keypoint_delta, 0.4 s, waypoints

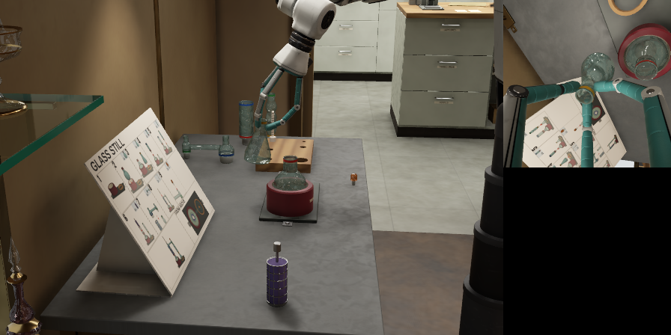R 22 428 1572, -43 90 1, 42 20 -89, 21, tips 0 -18 199, 15 9 199, -14 9 199. Base. Camera 648, 0 33 95, 100 1 0

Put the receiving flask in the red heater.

R568538573521507504501500528t500508497i491495497m511491496 B500500500
